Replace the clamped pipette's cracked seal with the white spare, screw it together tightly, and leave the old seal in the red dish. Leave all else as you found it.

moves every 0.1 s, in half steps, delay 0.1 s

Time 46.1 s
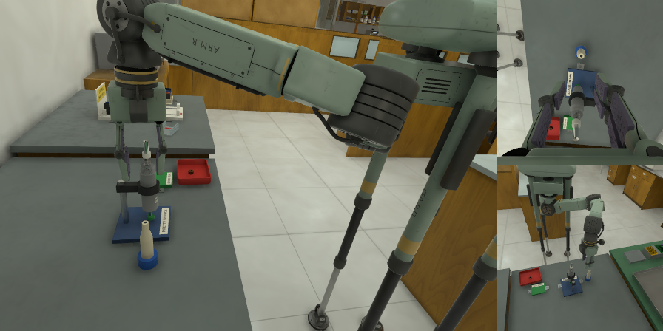C527 R457565363500600500406500466046e543521346

R509588464500488500500
R505570481500492500500
R501546495
R500522500
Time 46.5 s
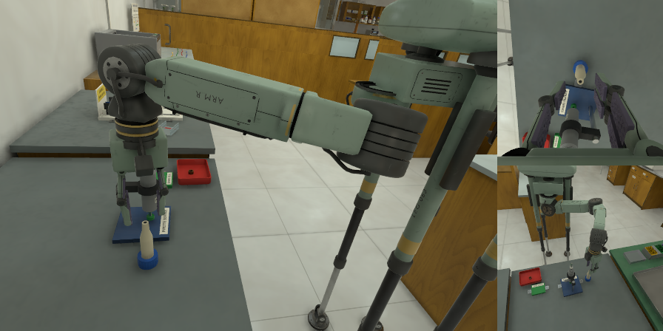C527 R459582356500600501409500459046e547530341

hold
R500500500
hold
R501506502
R501528502500498500500
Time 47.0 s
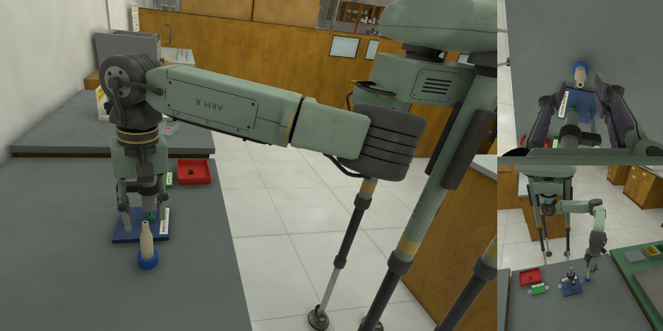C527 R459584356500600500409500459046e547531341

R500556500498498501487
R499576498
R500580500
R500560500
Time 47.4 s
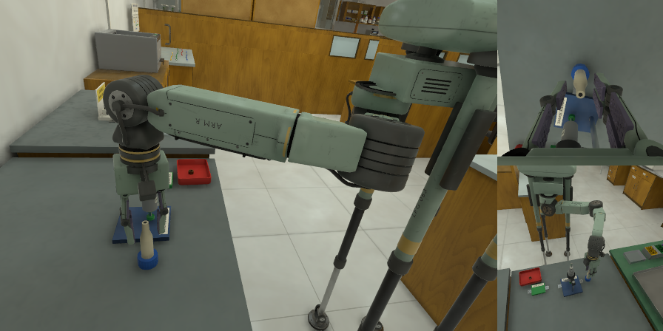C527 R458594356500600500409500458039e547536340

R500538500
R500516500
hold
hold
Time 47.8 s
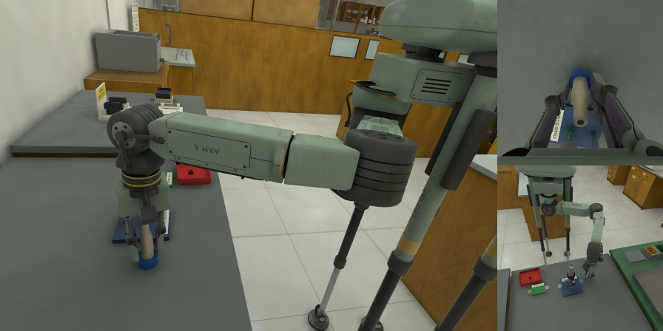C527 R458603356500600500409500458033e547540339

R500500500500500500467
hold
hold
hold
hold
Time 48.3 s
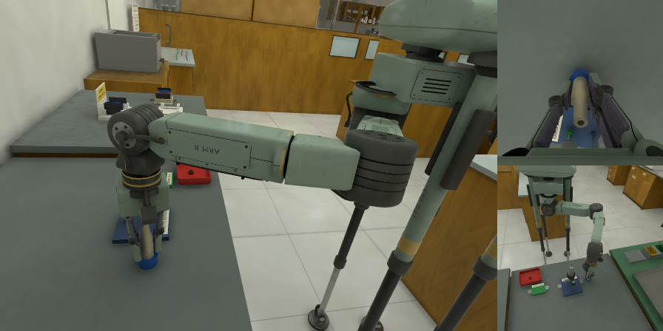C527 R459603356500600500409500458023e547540339

hold
hold
hold
hold
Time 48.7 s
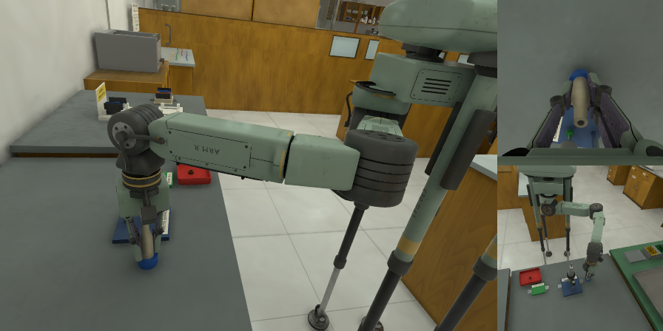C527 R459603356500600500409500458022e547540339

hold
R500472500
R500442500
R500414507500504500500
R497402514502508499500
